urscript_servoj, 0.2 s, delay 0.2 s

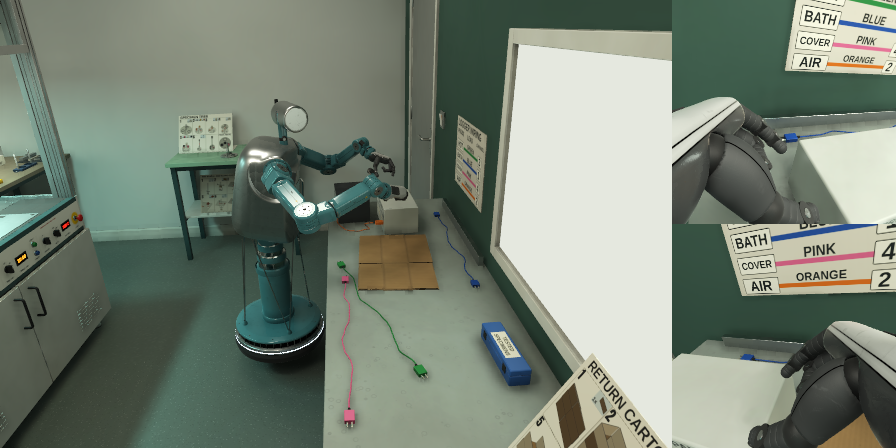R joints 65 61 -40 99 96 -52 39, 590 -235 181, -3 76 -64, 100 4 0, 39, tips 15 9 124, 15 84 126, 6 44 74. L joints 59 41 -32 113 61 -65 68, 578 109 182, 3 -76 -65, -100 -4 0, 40, tips 15 -9 124, 15 -84 125, 6 -43 75. Torso joints 203. Base. Camera 397 -2093 867, -3 92 -39, 100 1 -5
servoj([1.1338, 1.0628, -0.6943, 1.7262, 1.6740, -0.9143, 0.6818]) # right
rq_move(150) # right
set_thumb([0.015, 0.009, 0.124]) # right
set_index([0.015, 0.084, 0.126]) # right
set_middle([0.006, 0.044, 0.074]) # right
servoj([1.0278, 0.7072, -0.5519, 1.9737, 1.0696, -1.1316, 1.1802]) # left
rq_move(149) # left
set_thumb([0.015, -0.009, 0.124]) # left
set_index([0.015, -0.084, 0.125]) # left
set_middle([0.006, -0.043, 0.075]) # left
set_torso([0.203])
set_base([0.000, 0.000, 0.0000])

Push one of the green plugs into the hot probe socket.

servoj([1.1343, 1.0634, -0.6952, 1.7309, 1.6699, -0.9127, 0.6874]) # right
rq_move(151) # right
servoj([1.0254, 0.7102, -0.5495, 1.9750, 1.0722, -1.1299, 1.1788]) # left
set_thumb([0.015, -0.009, 0.125]) # left
set_base([0.022, -0.028, 0.0238])
